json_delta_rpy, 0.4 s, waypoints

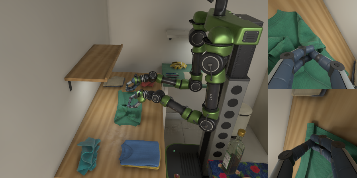R 588 -232 56, 73 0 -68, -62 -42 -67, 0, tips 0 -4 144, 12 4 146, -12 5 146. L 540 31 77, 73 0 -68, 50 -67 54, 0, tips 0 2 145, 12 -4 146, -12 -6 147. Base. Camera 395 1179 891, 8 -86 -51, -100 -9 -1

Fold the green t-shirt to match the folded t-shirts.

{"right": {"position": {"x": -0.2, "y": -0.3, "z": -0.5}, "thumb": {"thumb_x": 0.0, "thumb_y": 0.0, "thumb_z": -0.1}, "index": {"index_x": 0.0, "index_y": 0.0, "index_z": -0.1}, "middle": {"middle_x": 0.0, "middle_y": -1.0, "middle_z": 0.0}}, "left": {"position": {"x": -0.5, "y": -0.4, "z": -0.7}, "rotation": {"roll": 0.0, "pitch": 0.1, "yaw": 0.0}, "thumb": {"thumb_x": 0.0, "thumb_y": -23.4, "thumb_z": -14.8}, "index": {"index_x": 0.0, "index_y": 18.5, "index_z": -10.1}, "middle": {"middle_x": 0.0, "middle_y": 19.4, "middle_z": -10.4}}, "base": {"forward": 0.1, "left": -0.1, "turn_left": 0.0}}
